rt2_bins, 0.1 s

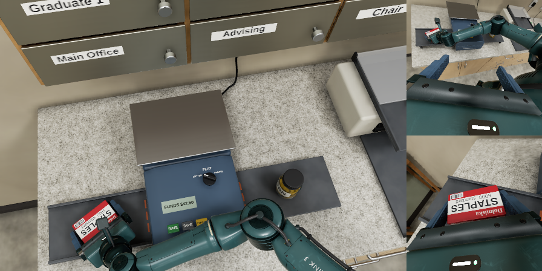R 688 -142 72, 81 -22 -54, -25 -97 2, 110. L 320 56 392, 25 -76 -60, -93 -37 8, 110. Camera 347 -107 999, 24 -37 -90, -83 -56 1

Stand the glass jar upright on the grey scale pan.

0 128 128 136 128 128 128 0 128 128 128 128 128 128 0
